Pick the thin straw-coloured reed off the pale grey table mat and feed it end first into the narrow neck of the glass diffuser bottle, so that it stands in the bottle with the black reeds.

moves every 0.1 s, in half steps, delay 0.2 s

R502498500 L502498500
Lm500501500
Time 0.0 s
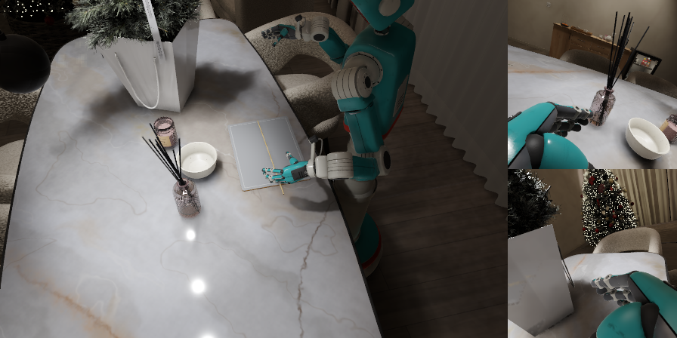C550 R506672533414532459457501590063t510492581i514569582m503570583r492570580l481569568e579699541 L507684410443536574576489564063t510508581i514431582m503430583r492430580l481431568e575700424

Li499500500m500513499r500507501l500501501
R504500500 Lt500500499i497500499m500529490r500528496l501516505
Li497500498m501536475r501542478l504536497
Lt500500498i497500498m501526472r502534465l505540479
Lm501512480r501515472l503526470
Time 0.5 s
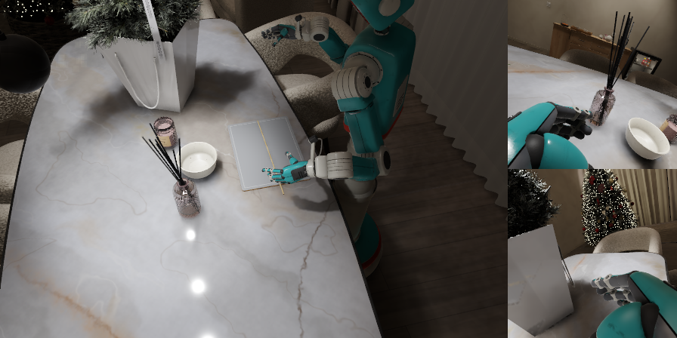C550 R506672533415532459457501590063t510492581i514569582m503570583r492570580l481569568e579699541 L507683410443536574576488564055t510507581i512431582m502452577r492449579l482441572e575700424

Lr500502486l501507477
Lm500501495r500500497l500500490
Lm500500496r500500496l500499495
L506512505492504497500t500494497i500509494
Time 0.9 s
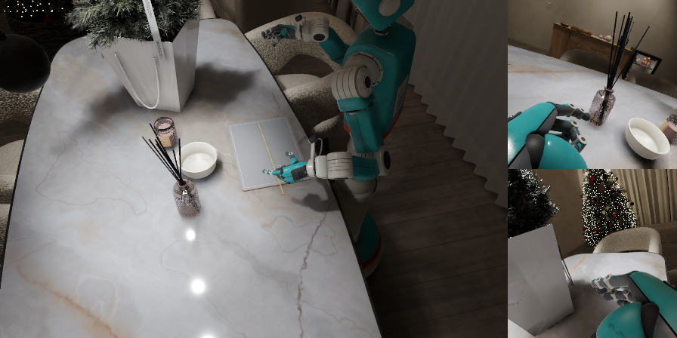C550 R506672533414532459457501590063t510492581i514569582m503570583r492570580l481569568e580699541 L507683410443536574576488564046t510507579i510431580m504471553r493474547l486475543e575700424

L511530511482510494500t500488493i500511493
L514544518475516491500t500489493i500510493
L514548520471518491500t500491495i501509497
L512548517471518491500t500490498i501509499
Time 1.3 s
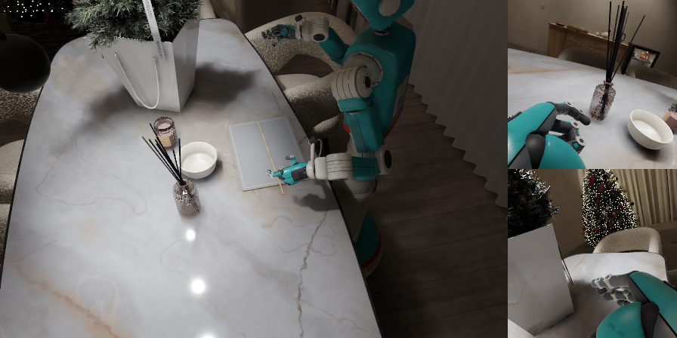C550 R506672533415532459457501590063t510492581i514569582m503570583r492570580l481569568e580699541 L509688412447543573578491561032t510498575i510441575m504471549r493474544l486474539e576700425

L512548517471516491500t501488499i501512500
L514548520471516489500t500496499i500503499
L514548520471518489500t501489497i502511495m500500498r500500499l501500499
L512548519471518491500t500497500i500503500m501500500r501500500l501500500e521492508
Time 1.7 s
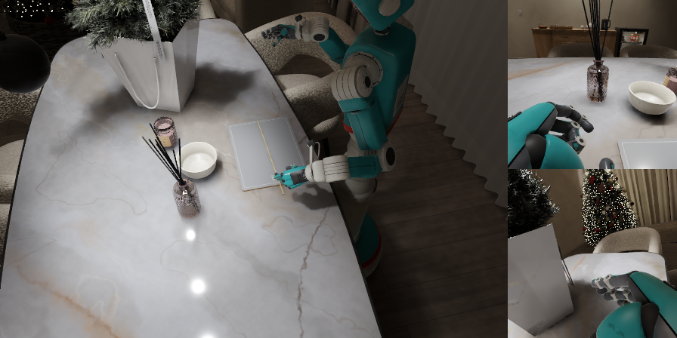C550 R506672533414532459457501590063t510492581i514569582m503570583r492570580l481569568e580699541 L511701416462564567586498551014t511486572i511453573m504471549r493474544l486474539e580701430

L512548519471516491500m500500501e528486503
L514548520473516489500t500501501m500500501e526484501
L514548520473518489500t501491497i502511495m500500499r500500499l500500499e522484498
L514548520471518491500t501500500i500501500m500501500r499500500l499500500e520484498
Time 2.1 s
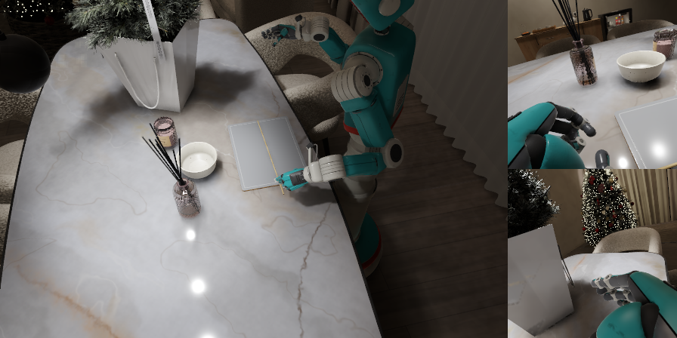C550 R506672533414532459457501590063t510492581i514569582m503570583r492570580l481569568e580699541 L514710420474578557591501541008t511482572i511457573m504471549r494474543l486474539e583699431

L514546520471516491500t500502501i499497501m500500501e519486496
L512544519473514491500m500500501l500500501e515488495
L512540517477514492500e511488493
L509526513484510494500i500499500e507490493
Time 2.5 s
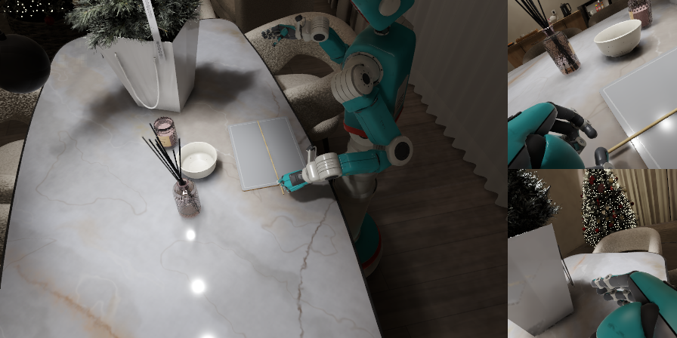C550 R506672533415532459457501590063t510492581i514569582m503570583r492570580l481569568e580699541 L517721424486590542596501529006t511481572i511458572m504472549r493474543l485474539e588696431

L506510505492504497500
hold
hold
hold
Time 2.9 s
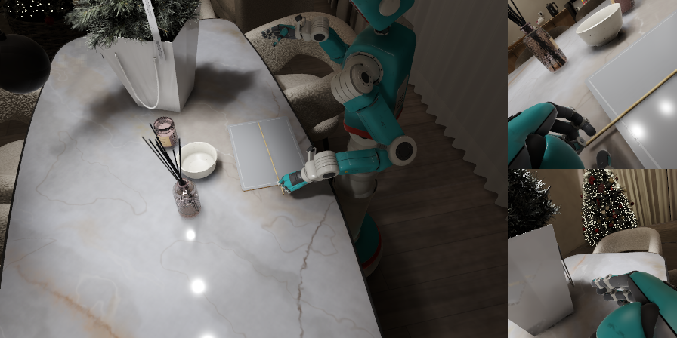C550 R506672533414532459457501590063t510492581i514569582m503570583r492570580l481569568e579699541 L518726425492594533597500524009t511482572i511456573m504471549r493474544l486474540e590694430

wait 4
L492510497e491500487
L482520494e482500476
L481522492500502500500
L485520492
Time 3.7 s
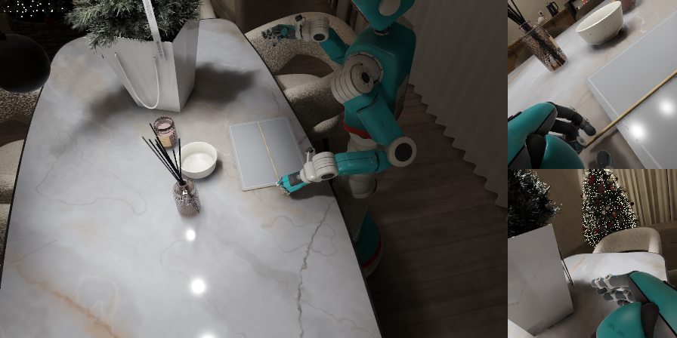C550 R506672533414532459457501590063t510492581i514569582m503570583r492570580l481569568e579699541 L517727425492594533597500524009t511482572i511456573m504471549r493474544l486474540e589694429

L488518497
L492518497500500500500e489502491
L496516498e491498487
L498514498e495496489
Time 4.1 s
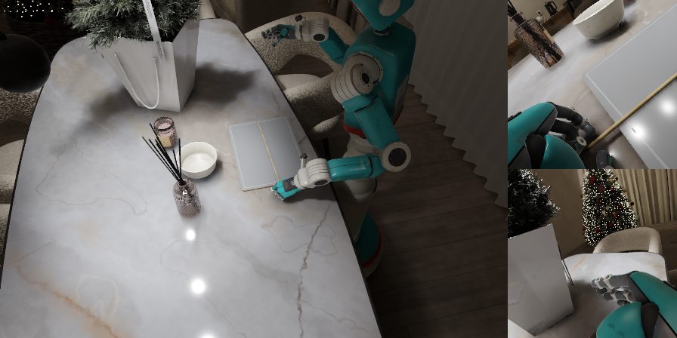C550 R506672533414532459457501590063t510492581i514569582m503570583r492570580l481569568e579699541 L513732424492594533597500523009t511482572i511456573m504471549r493474544l486474540e586695426

L498516500e495498491
L500520500i499499502e497498494
Lt498498502i499499502
Lt499493501i500505500m500500499r500500499l500500499
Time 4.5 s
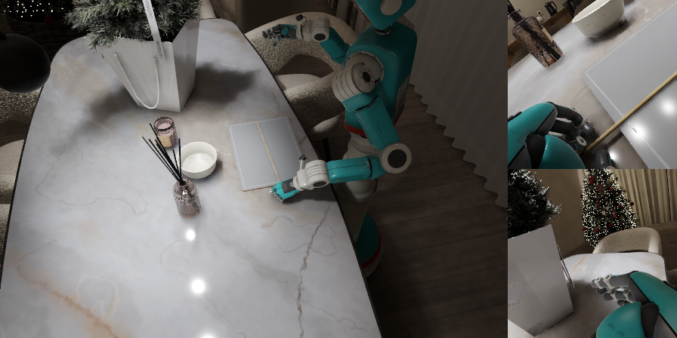C550 R506672534414532459457501590063t510492581i514569582m503570583r492570580l481569568e580699541 L513733424492594533597500523009t512483570i512457571m504471549r493474544l486474540e585694423

Lt500487498i501510497m500500498r500500498l500500498
Lt501481494i503515493
L500514500t500487496i502510496m500500498r500500498l501500498
L502500500t498495501i500502501m500500498r500500498
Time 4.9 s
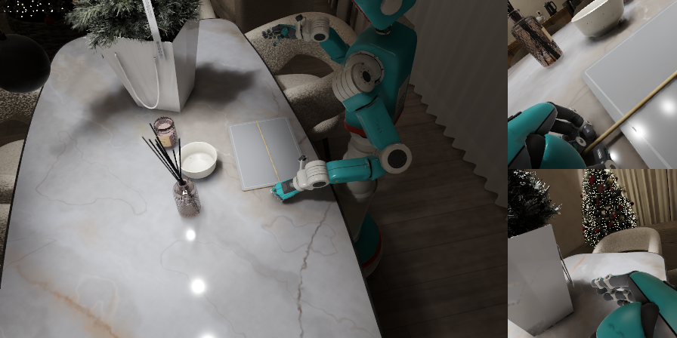C550 R506672533414532459457501590063t510492581i514569582m503570583r492570580l481569568e579699541 L513733424492594533597500523000t514477568i513463568m504471548r493474542l486474538e585693422

L502488498t497503503i498494504m500500498l501500498
L507486493500498500500t497508504i498491505m500500498r500500498
L511488489500496500500t498509503i498491504m500500501r500499503l500500503
L511494493i499495502m500500502r500499503l500499503
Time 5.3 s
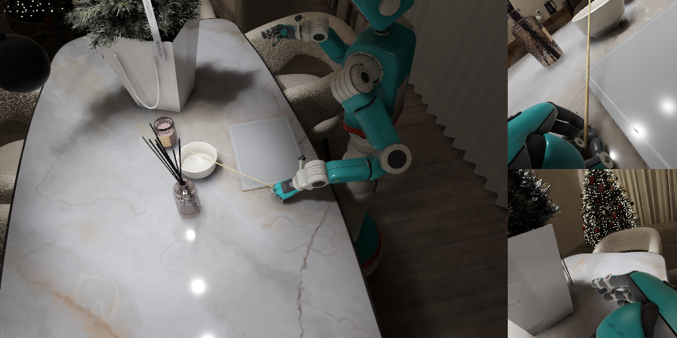C550 R505672533415532459457501590063t510492581i514569582m503570583r492570580l481569568e579699541 L512732423492594533597500523000t512474570i512463570m504471545r493474540l486474536e585693422

Lm500500504l500500502
Lr500500501l500500501
hold
hold
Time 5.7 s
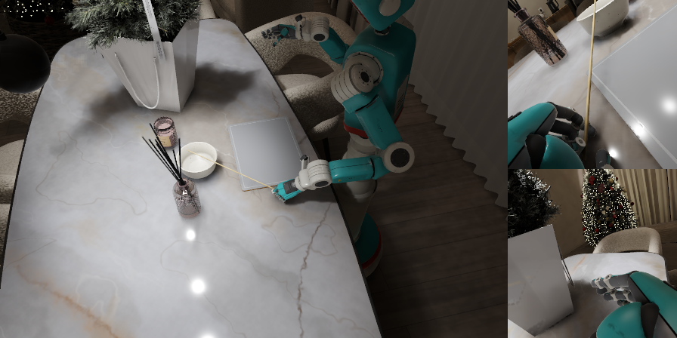C550 R506672533414532459457501590063t510492581i514569582m503570583r492570580l481569568e579699541 L514731422492594533597500525008t511482572i511456573m504472548r493473543l486474539e586692422

hold
Lt500501500i500499500
Lt499512500i499488499
Lt499519504i499478505
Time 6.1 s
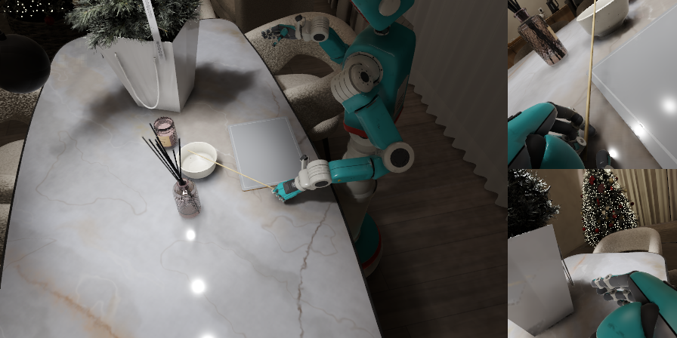C550 R506672533414532459457501590063t510492581i514569582m503570583r492570580l481569568e579699541 L514731422492594533597500525008t511482572i511456573m504471549r493473543l486474539e586692422

L502498498t499518505i499482505
Lt500512504i500488504
Lt500507502i500492501
L502504500t500506501i500494500
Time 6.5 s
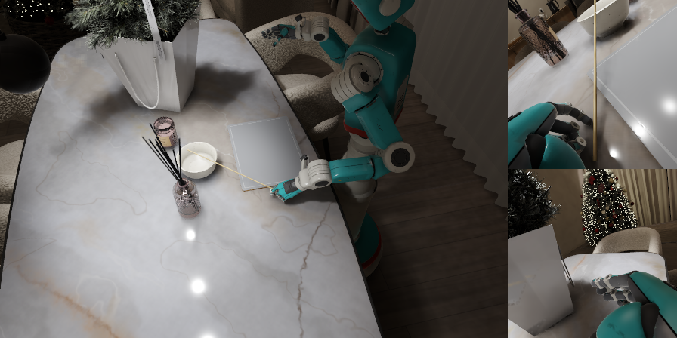C550 R506672533414532459457501590063t510492581i514569582m503570583r492570580l481569568e579699541 L514731422492594533597500525035t510500577i510438578m504471549r493473543l486474539e586692422

Lt499505500
Lt498505500i499500500
L504504498t497504500i500502500
Li500503500
Lt496502500i500503500
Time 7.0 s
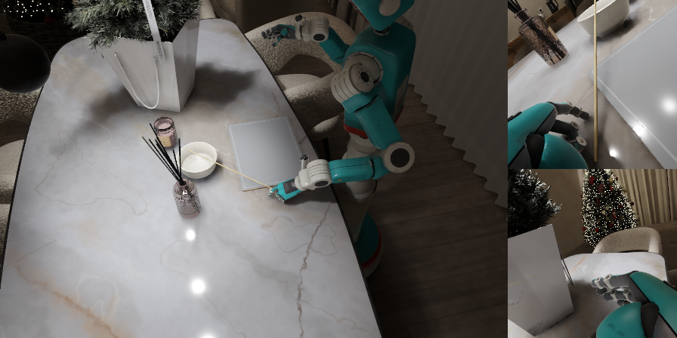C550 R506672533414532459457501590063t510492581i514569582m503570583r492570580l481569568e580699541 L514731422492594533597500525044t512505578i510430578m504471549r493473543l486474539e586691422

L504502496i499503500
Lt494501499
L502500496i499502500
Lt495499500i500502501
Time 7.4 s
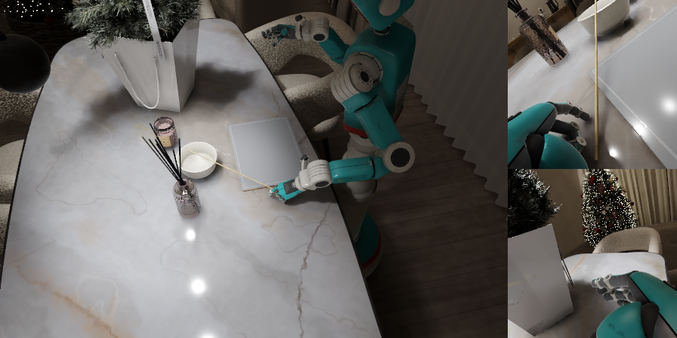C550 R506672533414532459457501590063t510492581i514569582m503570583r492570580l481569568e580699541 L514731421492594533597499525045t512507578i510433578m504471549r493473543l486474539e586691421

L502498498t497498500
L502496498
L502496498t498497500
L502496500t501498501i500499500
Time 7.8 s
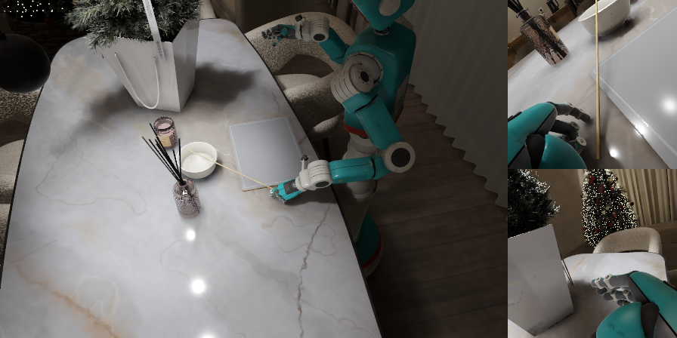C550 R506672533414532459457501590063t510492581i514569582m503570583r492570580l481569568e580699541 L514730421492594533597500525044t508507577i510434579m504471549r493473543l486474539e586691421

L502496500t503499501
L502496500t503500500
hold
hold
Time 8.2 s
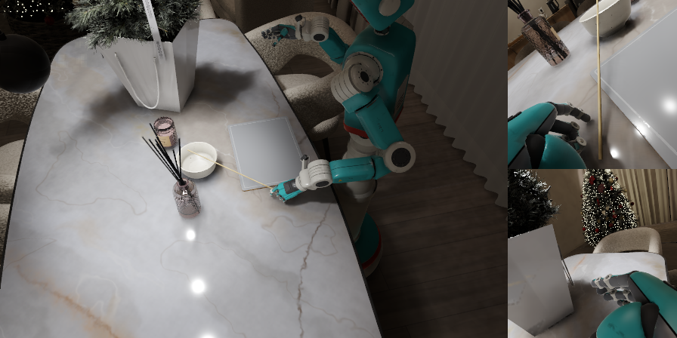C550 R506672533414532459457501590063t510492581i514569582m503570583r492570580l481569568e579699541 L514730421492594533597500525042t509505578i510434579m504471549r493473543l486474539e587691421

hold
Le496518520
Le491540547
Le481552566
Le471552571
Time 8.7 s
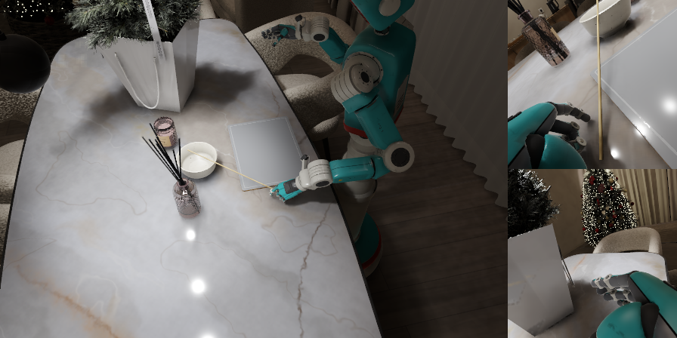C550 R506672533414532459457501590063t510492581i514569582m503570583r492570580l481569568e580699541 L514730421492594533597500525043t510505578i510434579m504471549r493473543l486474539e586692423

Le463548571
Le453542568
Le445536565
Le439528562
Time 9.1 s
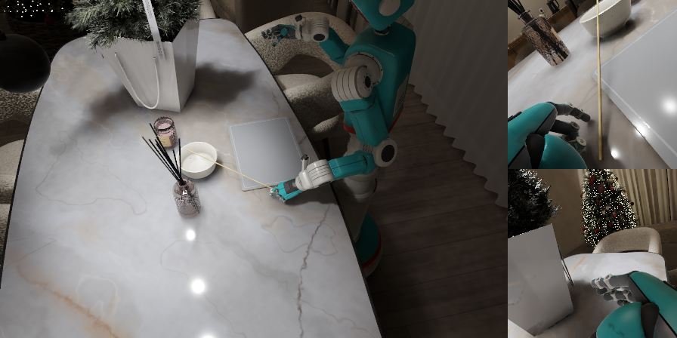C550 R506672533414532459457501590063t510492581i514569582m503570583r492570580l481569568e580699541 L514730421492594533597500525043t510505578i510434579m504471549r493473543l486474539e581703437

Le434520558
Le430514551
Le427508547
Le424500540
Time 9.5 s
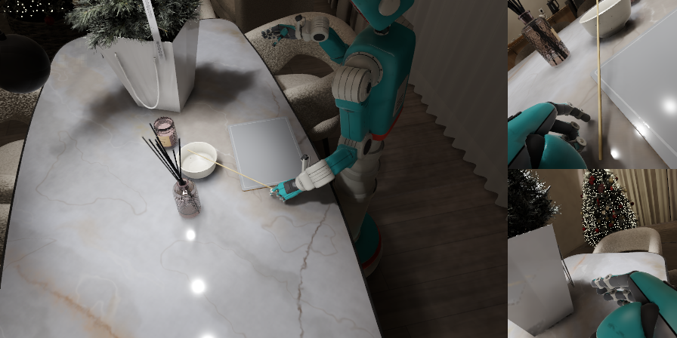C550 R506672533414532459457501590063t510492581i514569582m503570583r492570580l481569568e580699541 L514730421492594533597500525043t510505578i510434579m504471549r493473543l486474539e565709453

Le420494536
Le419488530
Le419482522
L502498498e422476516
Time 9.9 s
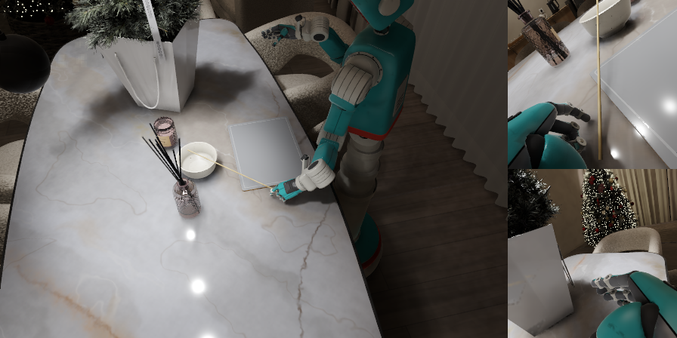C550 R506672533414532459457501590063t510492581i514569582m503570583r492570580l481569568e580699541 L514730421492594533597500525043t510505578i510434579m504471549r493473543l486474539e553709459

Le423470510
Lt500498499i500502498e425466504
L502498500500494500500t500488495i500511494e447472505
L502496500502486500500t500488495
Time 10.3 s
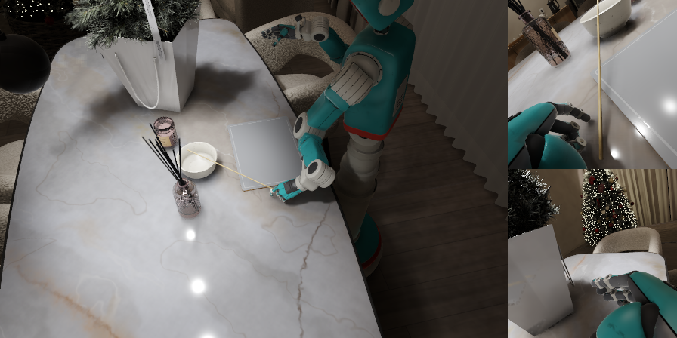C550 R506672533414532459457501590063t510492581i514569582m503570583r492570580l481569568e580699541 L514730421492594533597500525042t510505578i510434579m504471549r493473543l486474539e536704462

L504494498502478502500t500490496i500510496
L504492498502472502500t501492498i501509499
L502494498504466502500t501492499i501505499
L502496500504464504500t501488497i501509497m500500499r500500499l500500499e476474522
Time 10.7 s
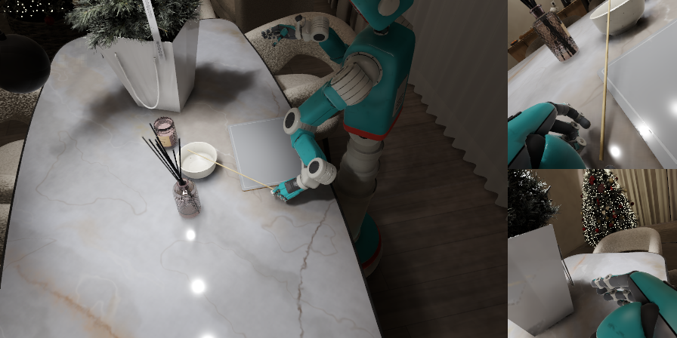C550 R506672533414532459457501590063t510492581i514569582m503570583r492570580l481569568e580699541 L514729421486593533592501539022t510491573i510448573m504471549r493473543l486474539e528700464

L502496500504462504500t500496500i500505500m499500500r500500501l500501500
L502498498504462502500t500498500i500504501m500500501
L502498498504464502500t500500501m500500501r500500501l500500501e474468519
L502500500504464504500t500499500i500503500e464460514
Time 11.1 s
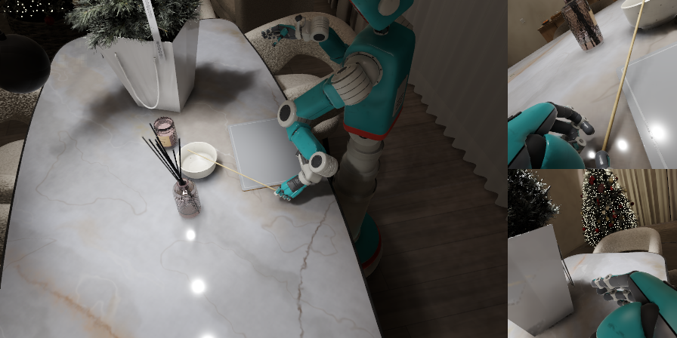C550 R506672533414532459457501590063t510492581i514569582m503570583r492570580l481569568e580699541 L514728421476592531580501560010t511483571i511455572m504471549r493474543l486474539e524696467

L502502500504462504500t501488495i502513493m500500498r500500498l500499499
L502502500504464502500t500498499i500503499m500500499r500500499l501500500
L502502500504466502500t500502501i499496501e482466516
L502502500504466504500m500500501r500500501
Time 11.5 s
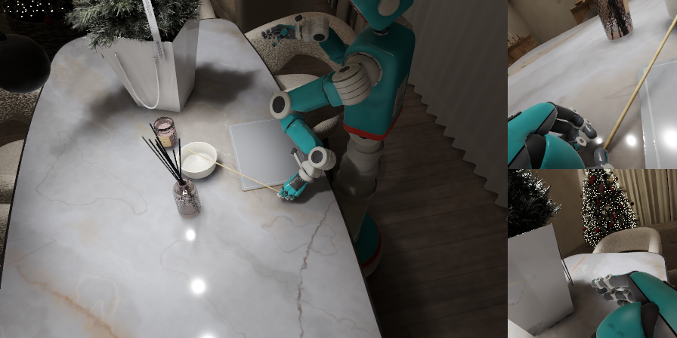C550 R506672533414532459457501590063t510492581i514569582m503570583r492570580l481569568e580699541 L513728421466591525561501579000t511477570i512463570m504472548r493474543l486474539e519689470

L502504500502470502500
L502506500502474502500i500499501
L502508500502484502500
L502510498
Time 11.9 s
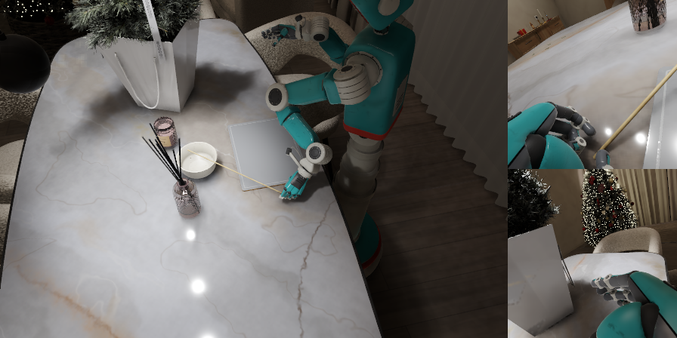C550 R506672533414532459457501590063t510492581i514569582m503570583r492570580l481569568e580699541 L513729421459589518541500591008t511482572i511456572m504472549r494474544l486474539e516683473

L502512498
L502510500
L502508500
L502506500
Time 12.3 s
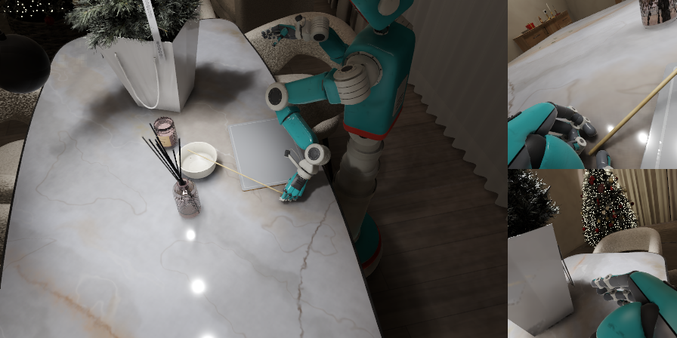C550 R506672533414532459457501590063t510492581i514569582m503570583r492570580l481569568e580699541 L513732421457589517536500593008t511482572i511456573m504472549r494474544l486474540e516683474

hold
hold
L500500498t500495501i500504501
L500496500
L500496500i500505500
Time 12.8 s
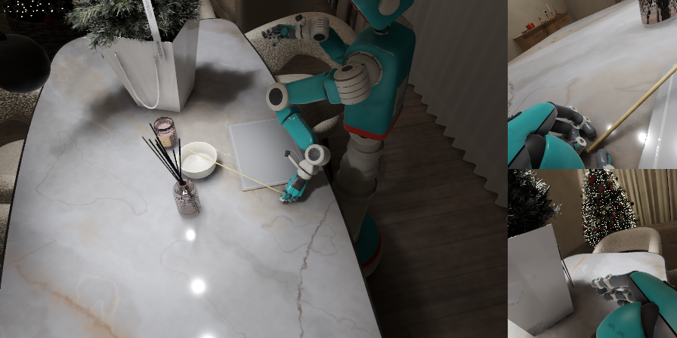C550 R506672533414532459457501590063t510492581i514569582m503570583r492570580l481569568e580699541 L513732421458589517536500593008t512482571i512456572m504472549r494474544l486474540e516683474

Lt500497500i501505500
Li501505500
Lt500498500i501505500
Lt500497500i500504499
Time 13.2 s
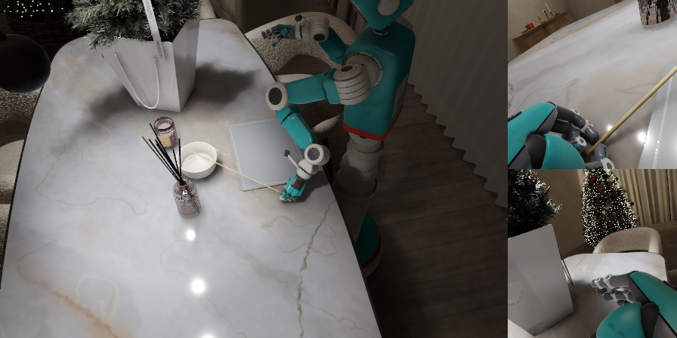C550 R506672533414532459457501590063t510492581i514569582m503570583r492570580l481569568e580699541 L513732421458589517536500593000t512477572i512462573m504472549r494474544l486474540e516683474

L502498498t500498500i500501500
L502492498t500497498i500504498
L502486500t501493495i502507495m500500498r500500498l500500498
L502482500
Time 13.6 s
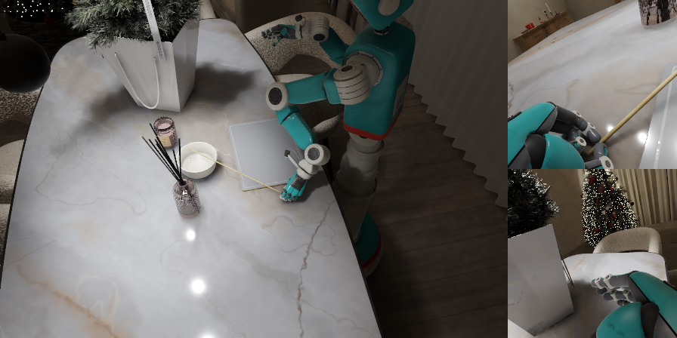C550 R506672533414532459457501590063t510492581i514569582m503570583r492570580l481569568e580699541 L513731421458589517536500593000t511475573i512465574m504472549r494474544l486474540e516683474

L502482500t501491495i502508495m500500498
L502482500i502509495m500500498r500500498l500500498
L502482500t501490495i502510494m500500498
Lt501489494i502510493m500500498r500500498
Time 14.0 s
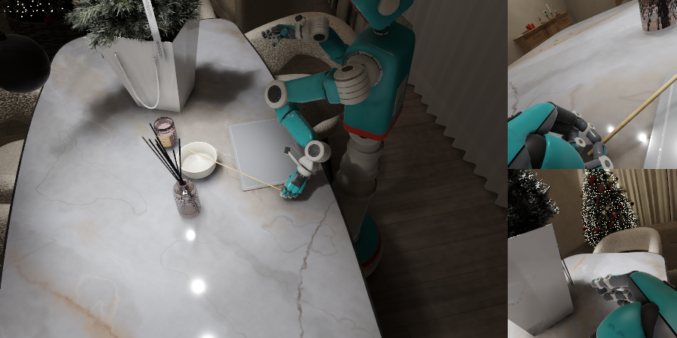C550 R506672533414532459457501590063t510492581i514569582m503570583r492570580l481569568e580699541 L513728421458589517536500593000t512475572i512466573m504472547r494474542l486474538e515681474

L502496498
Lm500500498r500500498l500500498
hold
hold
